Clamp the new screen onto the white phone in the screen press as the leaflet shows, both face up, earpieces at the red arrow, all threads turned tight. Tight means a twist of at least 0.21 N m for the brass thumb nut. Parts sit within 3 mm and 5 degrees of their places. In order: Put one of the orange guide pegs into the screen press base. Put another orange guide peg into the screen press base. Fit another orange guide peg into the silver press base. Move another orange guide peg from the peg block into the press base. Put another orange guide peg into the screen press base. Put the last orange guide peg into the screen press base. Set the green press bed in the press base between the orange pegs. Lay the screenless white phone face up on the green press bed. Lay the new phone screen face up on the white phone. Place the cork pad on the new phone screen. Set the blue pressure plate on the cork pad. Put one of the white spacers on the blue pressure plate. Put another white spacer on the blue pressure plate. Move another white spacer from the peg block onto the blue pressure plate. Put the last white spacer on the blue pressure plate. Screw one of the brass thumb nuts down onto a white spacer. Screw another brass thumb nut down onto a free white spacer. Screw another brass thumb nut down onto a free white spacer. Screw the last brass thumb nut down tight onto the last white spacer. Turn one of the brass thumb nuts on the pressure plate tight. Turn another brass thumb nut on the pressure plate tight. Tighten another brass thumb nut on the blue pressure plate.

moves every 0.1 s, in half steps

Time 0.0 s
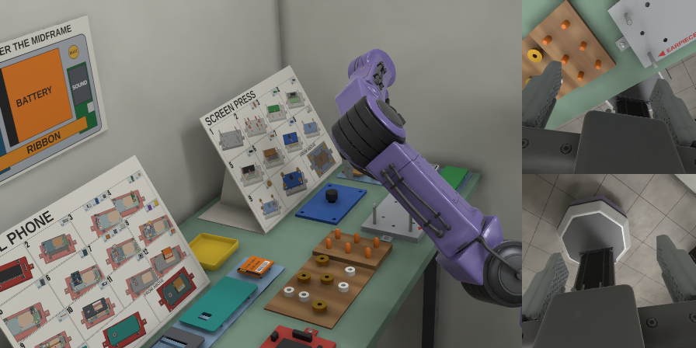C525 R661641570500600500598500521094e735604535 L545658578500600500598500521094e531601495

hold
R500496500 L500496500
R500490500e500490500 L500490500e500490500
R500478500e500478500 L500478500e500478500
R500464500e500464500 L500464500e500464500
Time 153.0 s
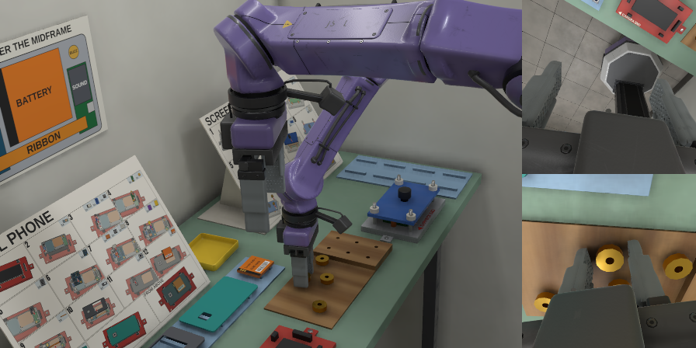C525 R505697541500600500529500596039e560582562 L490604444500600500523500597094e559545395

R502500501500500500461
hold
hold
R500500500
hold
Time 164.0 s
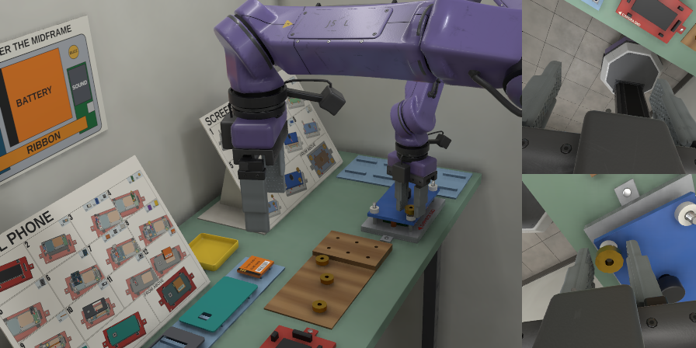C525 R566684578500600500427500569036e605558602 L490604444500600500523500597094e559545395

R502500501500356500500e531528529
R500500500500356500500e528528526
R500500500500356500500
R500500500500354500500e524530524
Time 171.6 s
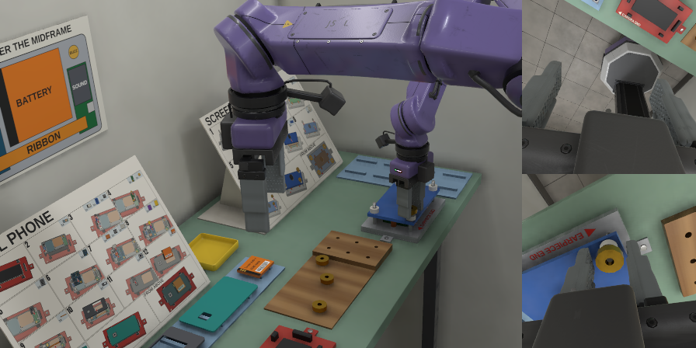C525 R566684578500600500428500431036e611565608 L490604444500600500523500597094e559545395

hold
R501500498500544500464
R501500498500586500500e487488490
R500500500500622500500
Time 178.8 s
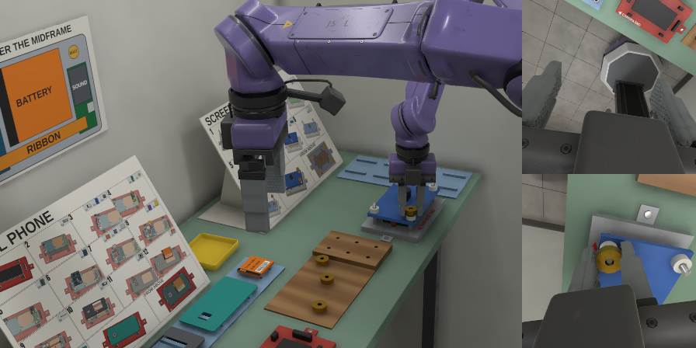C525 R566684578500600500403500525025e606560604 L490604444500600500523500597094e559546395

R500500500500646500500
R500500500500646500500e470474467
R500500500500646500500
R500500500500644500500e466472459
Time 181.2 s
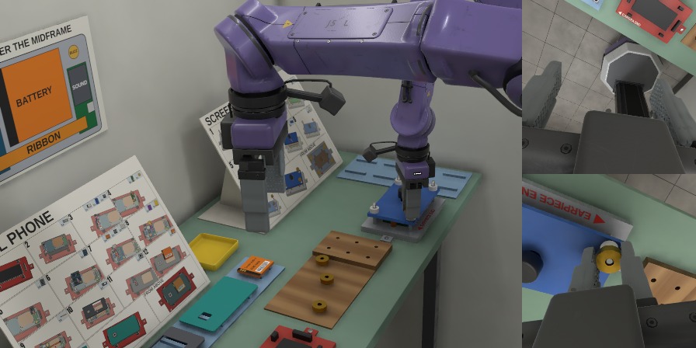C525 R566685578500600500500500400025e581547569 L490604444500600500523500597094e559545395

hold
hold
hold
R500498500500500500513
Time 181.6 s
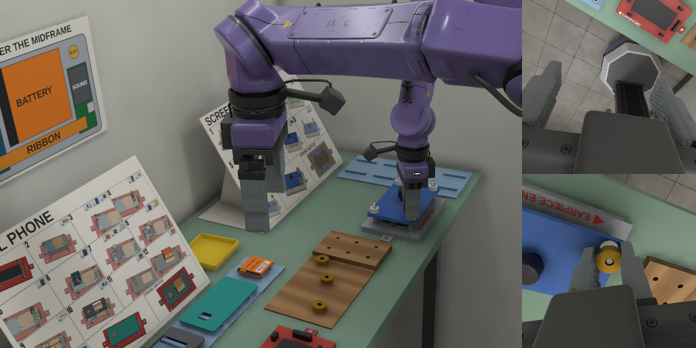C525 R566685578500600500498500400029e580547568 L490604444500600500523500597094e559545395

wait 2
R500500500
R500498500
R500480500
R494460498500498500500
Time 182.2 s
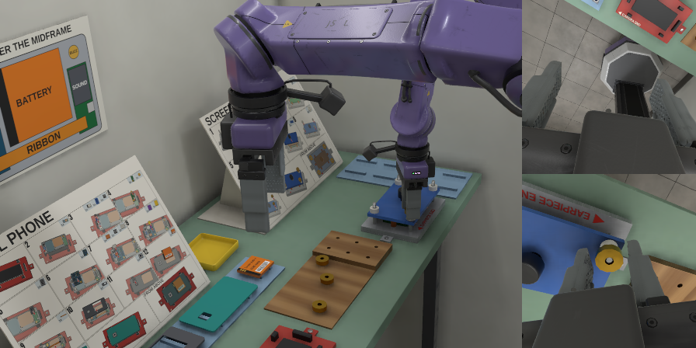C525 R566684578500600500498500400038e581547568 L490604444500600500523500597094e559545395

R468456486500484500500
R436462471500468500500e507482462
R401476454500444500500
R376488444500426500500
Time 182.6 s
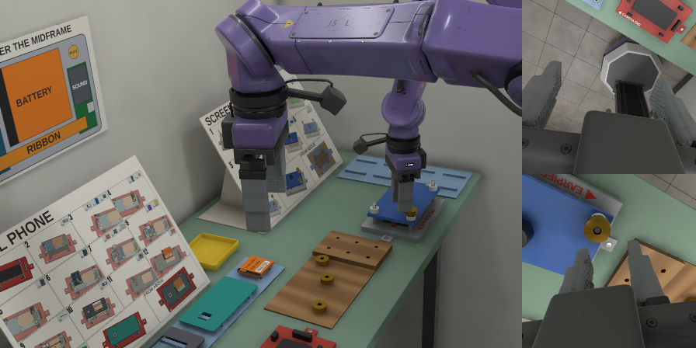C525 R559678574500600500512500401038e583543562 L490603444500600500523500597094e559546395

R363496439500416500500
R358500435500414500500
R356500434500412500500
R359504434499412502500
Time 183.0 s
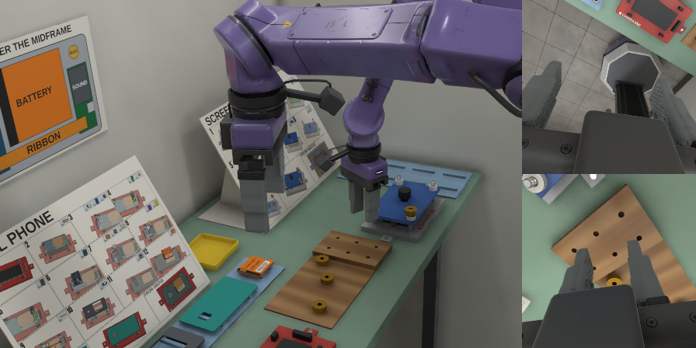C525 R534677564501600500560500420038e574551557 L490604444500600500523500597094e559546395

R371524438499420502500e447566497
R391546448499434502500e444578500
R423564466499456502500e449580501
R453568479e460570499
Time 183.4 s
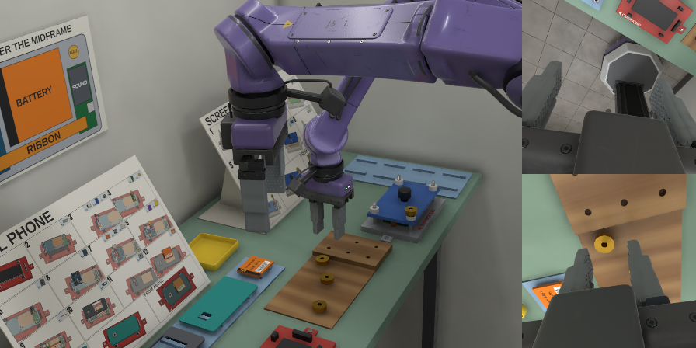C525 R518683556501600500583499444038e567560556 L490604444500600500523500597094e559545395

R477552490e474548498
Re487524500
hold
R502502501502500501500
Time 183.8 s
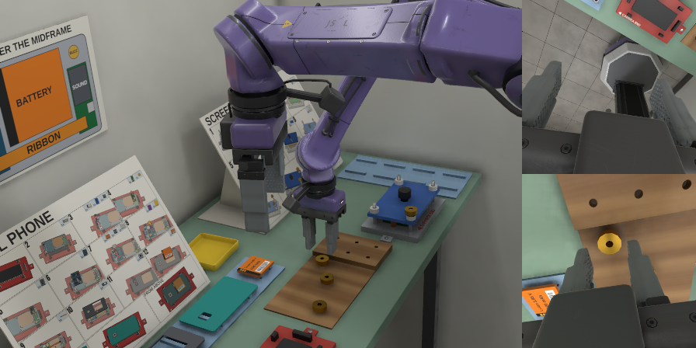C525 R515689555500600500585500447038e564565556 L490603444500600500523500597094e559545395

hold
hold
R500512500
R500524500
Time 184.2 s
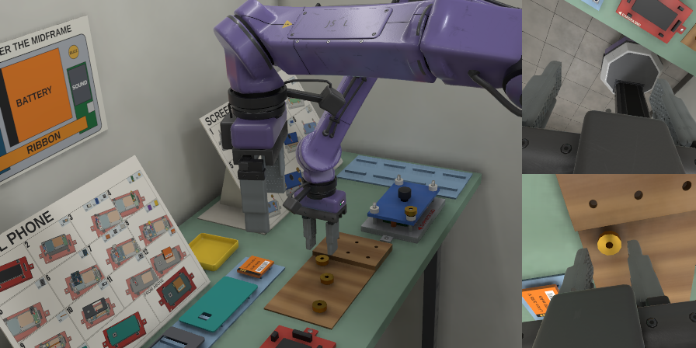C525 R516689555500600500585500447038e564566556 L490604444500600500523500597094e559545395

R502530501
R502530501
R502528501
R500526500
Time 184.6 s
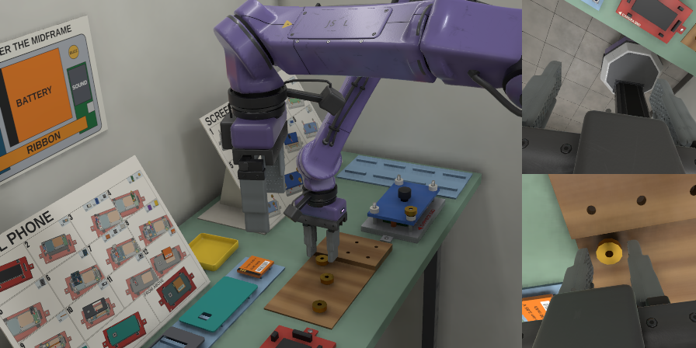C525 R516694555500600500585500447038e562569556 L490604444500600500523500597094e559545395

R500520500
R500514500
R500508500
hold
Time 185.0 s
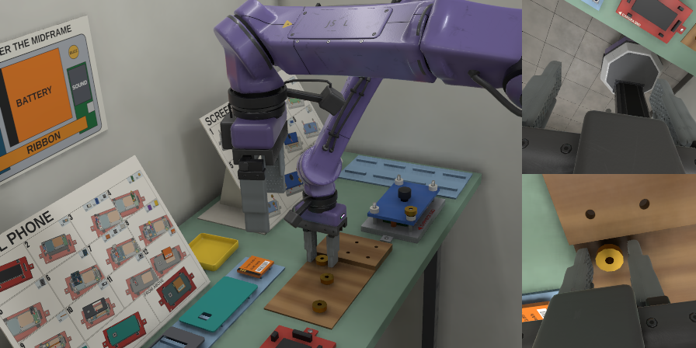C525 R516697555500600500585500447038e561571556 L490604444500600500523500597094e559545395

hold
R500500500500500500462
hold
hold
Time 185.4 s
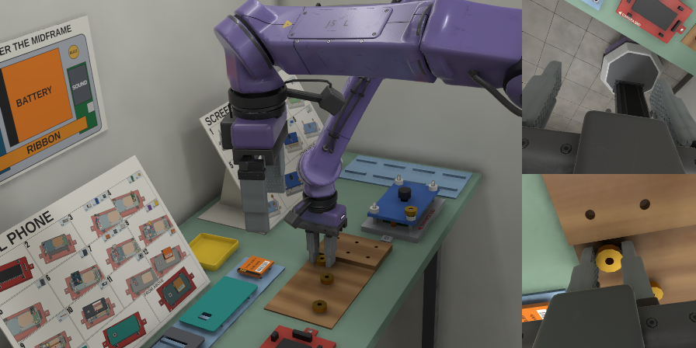C525 R516697555500600500585500447027e561571556 L490604444500600500523500597094e559545395

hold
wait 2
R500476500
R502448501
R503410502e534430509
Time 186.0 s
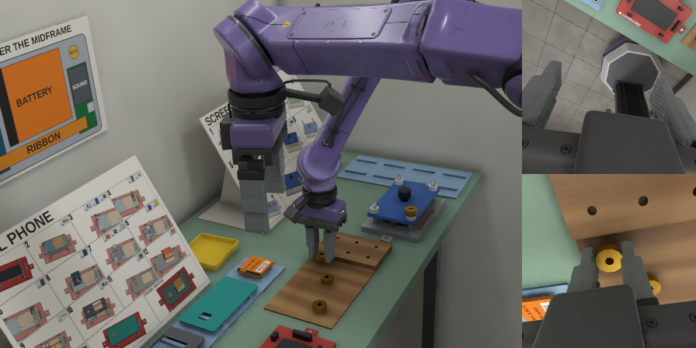C525 R516693556500600500585500447027e562569556 L490604444500600500523500597094e559545395

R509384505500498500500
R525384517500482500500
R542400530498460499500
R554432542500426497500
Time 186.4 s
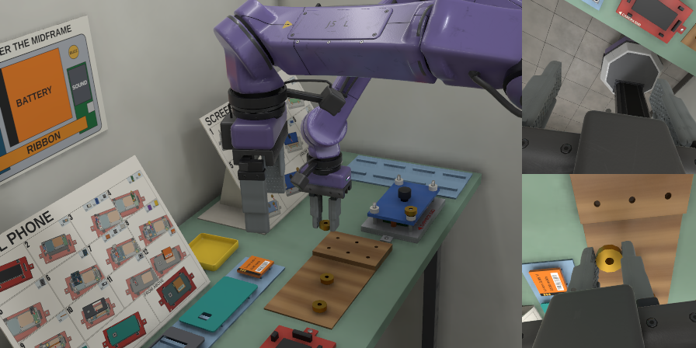C525 R519676558499600500590501457027e570556558 L490604444500600500523500597094e559545395

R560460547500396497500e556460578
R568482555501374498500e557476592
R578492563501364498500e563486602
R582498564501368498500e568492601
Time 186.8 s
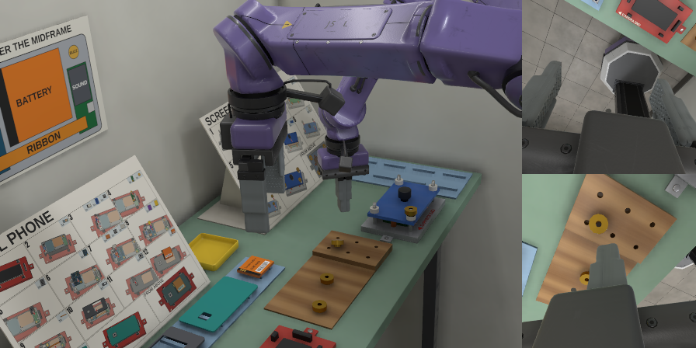C525 R530672567500600500598500522000e579550572 L490604444500600500523500597094e559546395

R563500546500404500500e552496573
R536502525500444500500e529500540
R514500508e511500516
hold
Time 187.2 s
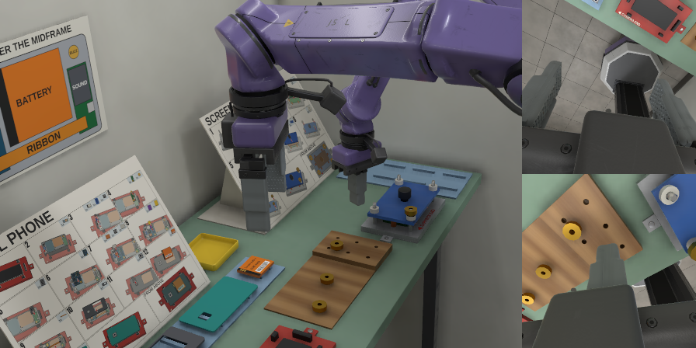C525 R536672571499600500585501553000e586550581 L490603444500600500523500597094e559546395

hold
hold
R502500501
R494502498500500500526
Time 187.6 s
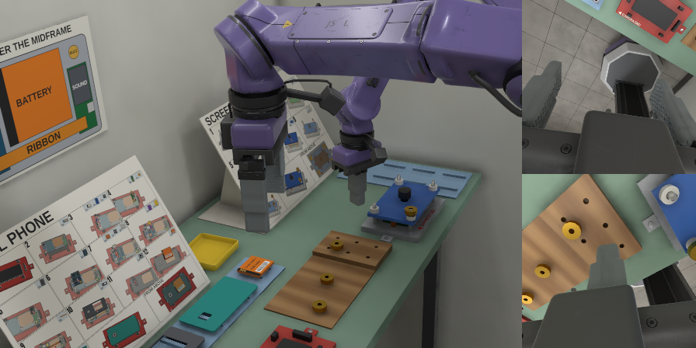C525 R537672571500600500585500553000e586550581 L490604444500600500523500597094e559545395

R475508486
R455520473500500500538
R435546463
R434566461
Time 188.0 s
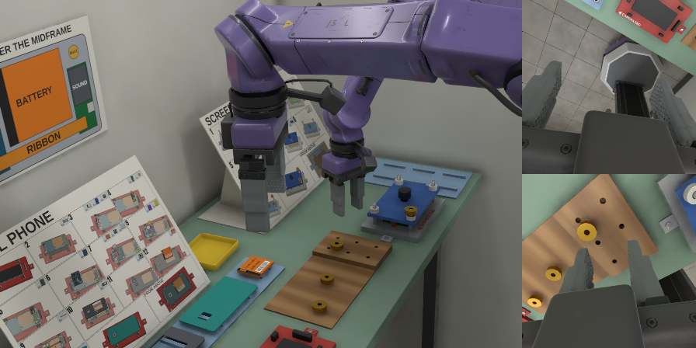C525 R530676568500600500585500553038e581553579 L490604444500600500523500597094e559545395

R449576471
R469568481
R486544489
R495522496
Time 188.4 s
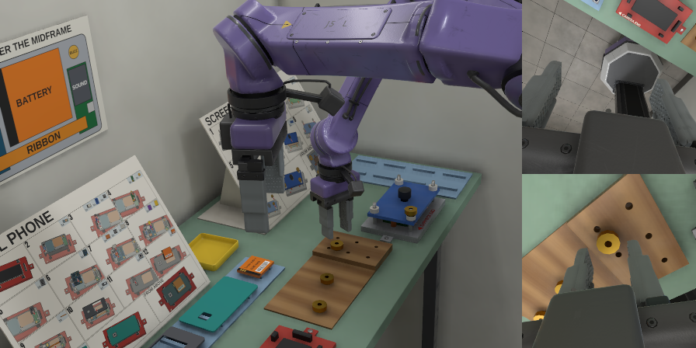C525 R524686565500600500585500553038e572562575 L490604444500600500523500597094e559545395

hold
hold
hold
R500512500
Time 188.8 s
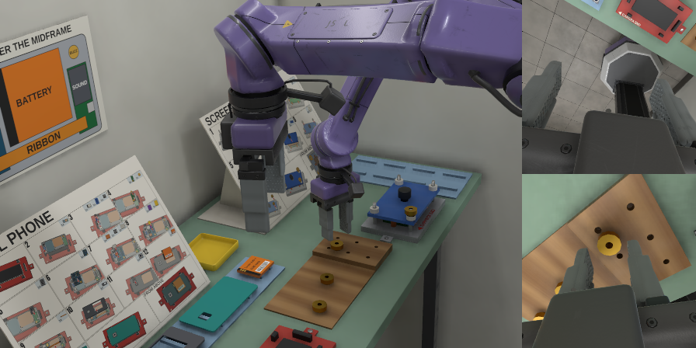C525 R524686565500600500585500553038e572563575 L490604444500600500523500597094e559545395

R500522500
R500528500
R500528500
R500528500e492522507
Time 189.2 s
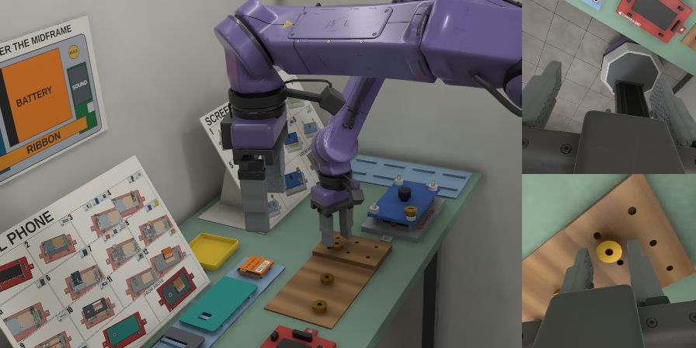C525 R524691565500600500585500553038e570565574 L490604444500600500523500597094e559545395

R500526500e492522507
R500522500e494518505
R500516500e494512501
Re497506500
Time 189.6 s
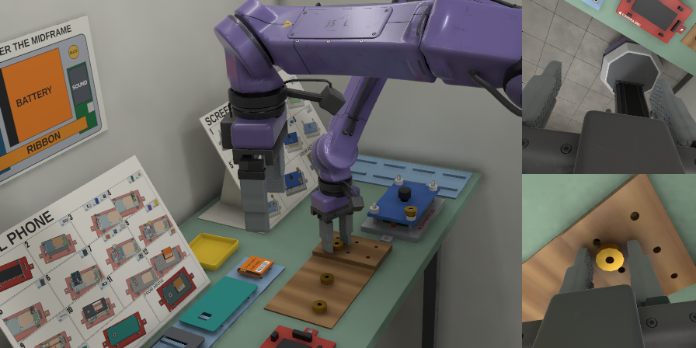C525 R524694565500600500585500553038e569568575 L490604444500600500523500597094e559545395

hold
hold
R500500500500500500462
hold
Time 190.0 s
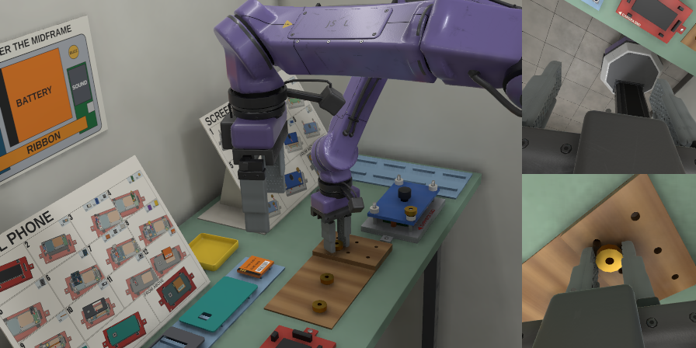C525 R524694564500600500585500553027e569569575 L490604444500600500523500597094e559545395

hold
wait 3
R502476501
R505452504
R519418515
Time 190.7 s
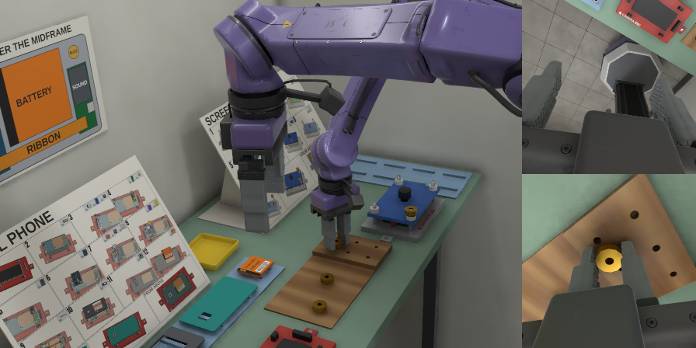C525 R524692565500600500585500553027e570567575 L490604444500600500523500597094e559545395

R536398525500496500500
R553402539498478499500
R566422546498452499500
R567448547500420497500e585472573
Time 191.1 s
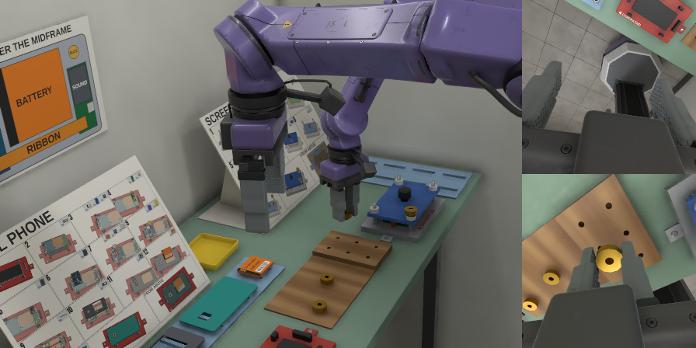C525 R531677570499600500580501561027e581555581 L490604444500600500523500597094e559545395

R561468545501392498500e583494582
R561482545501374498500e584512588
R566488549501366498500e590522590
R577492557500364500500e605526589
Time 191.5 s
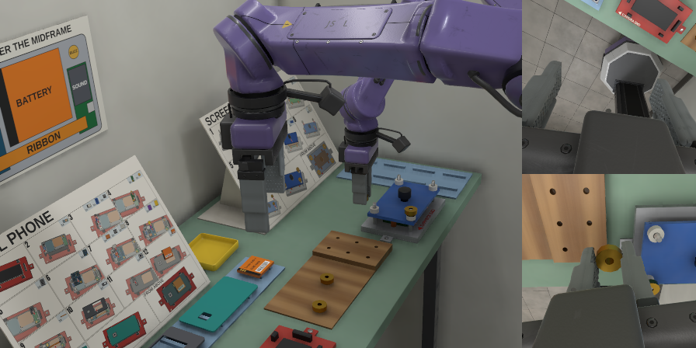C525 R541673577500600499530501596027e594555594 L490604444500600500523500597094e559545395

R588496563502362501500e619536587
R594500568502362501500e633546583
R597502570503362500500e645550571
R599502569501362498500e640546551
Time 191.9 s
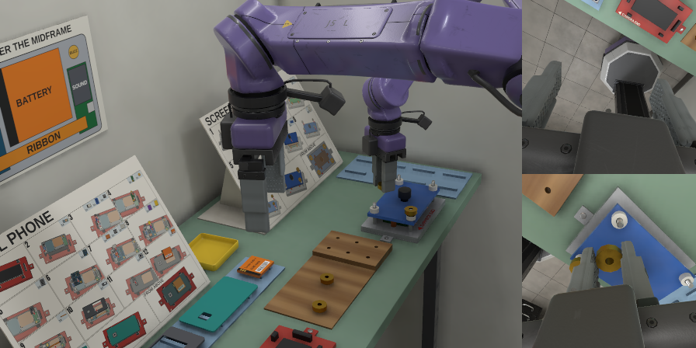C525 R555672587499600499457500590027e615561608 L490604444500600500523500597094e558545395

R600502567501362498500e613508517
R598502566501362498500e562448475
R597502567501364498500e515404441
R595500571503370500500e486394426
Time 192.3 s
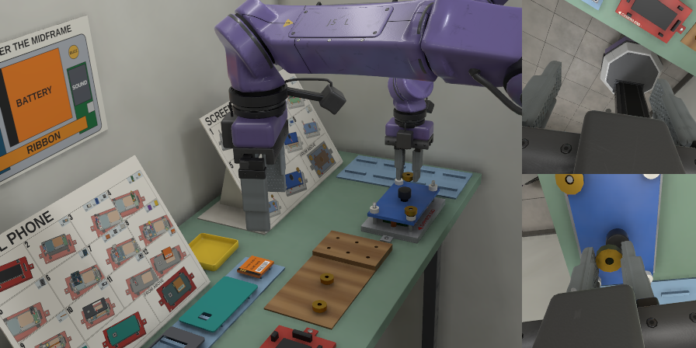C525 R570673598500600499407500537027e628558607 L490603444500600500523500597094e559545395

R592498571503374500500e479410428
R578496566504388501500e481434443
R566496556502408501500e486456459
R545496537502436501500e491474475
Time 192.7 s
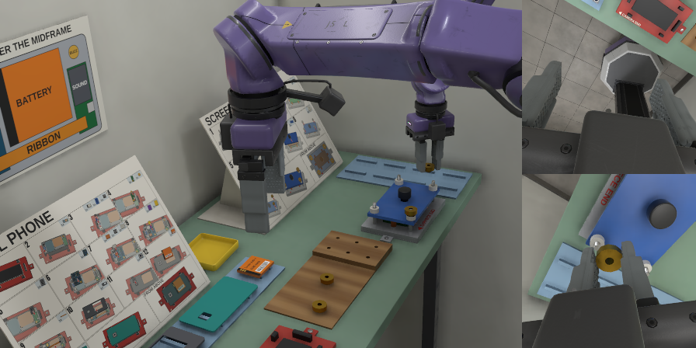C525 R583673607500600499403500476027e626546598 L490604444500600500523500597094e559545395

Re495486486
hold
hold
hold
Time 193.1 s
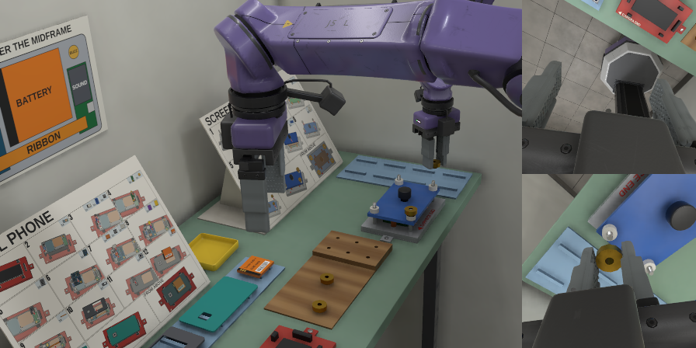C525 R586672610499600500408499461027e625544596 L490604444500600500523500597094e559545395

hold
R500506500
R500514500e479504501
R500524500e463508502
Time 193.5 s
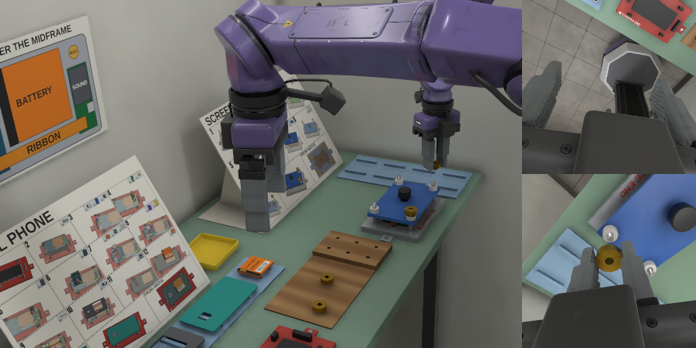C525 R586674610499600500408499461027e623545596 L490603444500600500523500597094e559545395

R500532500
R500534500
R500534500
R500528500
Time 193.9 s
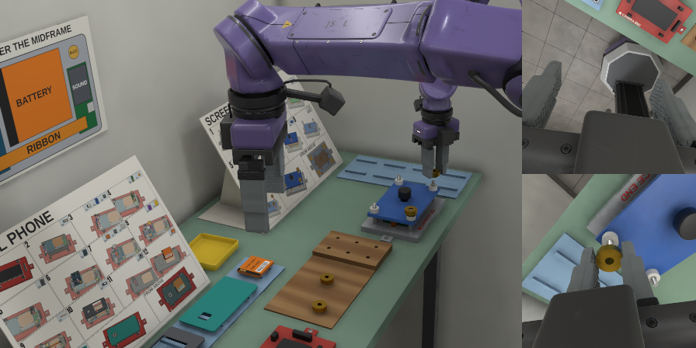C525 R586679610500600500408499461027e618546597 L490604444500600500523500597094e559545395

R500520500
R500512500
R500508500
R500506500
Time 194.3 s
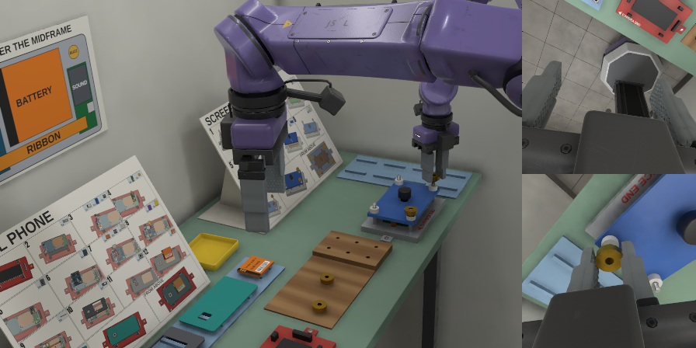C525 R586681610499600500408499461027e616548598 L490604444500600500523500597094e559545395

R501508498
R501510498
R500510500
R502508501
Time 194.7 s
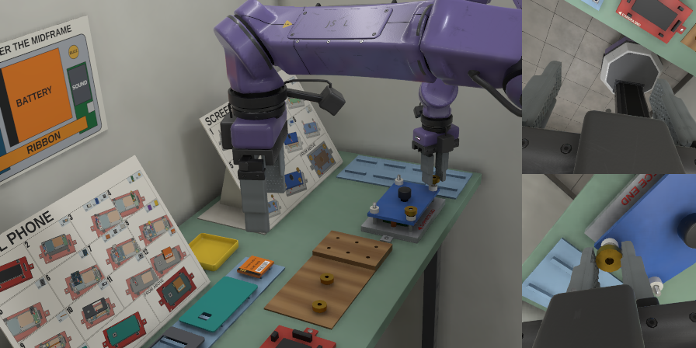C525 R586683610499600500408499461027e615549599 L490604444500600500523500597094e559545395

R502506501
hold
R502502501
hold
hold
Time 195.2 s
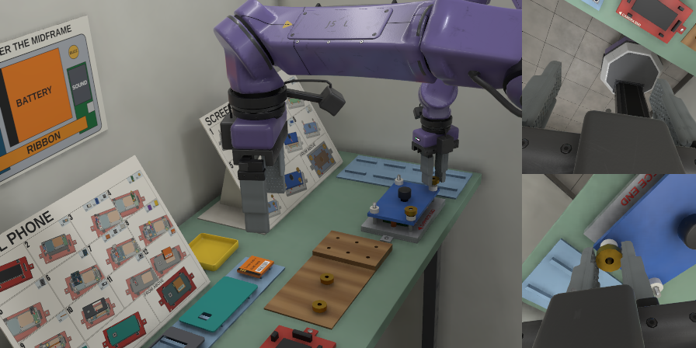C525 R586683610499600500408499461027e614549599 L490604444500600500523500597094e559545395

R502502501500544500500
R502502501500586500500
R502502501498622499500
R502502501498638499500
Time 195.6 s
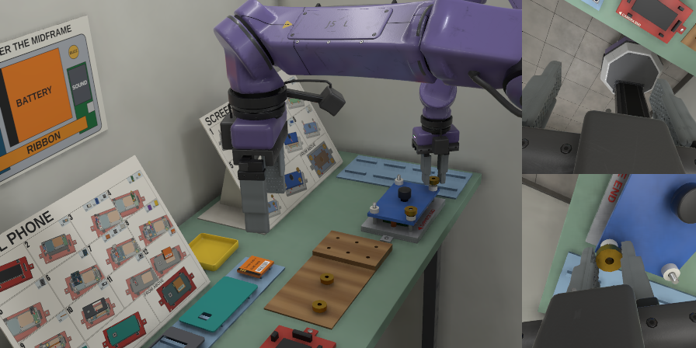C525 R586683610499600499400499503027e611549597 L490604444500600500523500597094e559545395

R502502501498644499500
R502502501500646500500
R502502501501646498500
R502502501500646500500
